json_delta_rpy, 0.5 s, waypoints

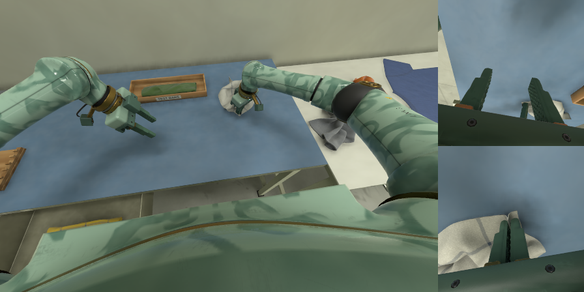R 564 -174 875, 14 9 -99, -55 83 -1, 2. L 427 167 1009, 1 -42 -91, 100 3 0, 52. Base. Camera 115 -9 1399, 47 -7 -88, -15 -99 0

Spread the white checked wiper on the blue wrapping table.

{"right": {"position": {"x": 1.1, "y": -3.0, "z": 1.0}}, "left": {"position": {"x": 0.3, "y": -0.1, "z": 0.0}}}
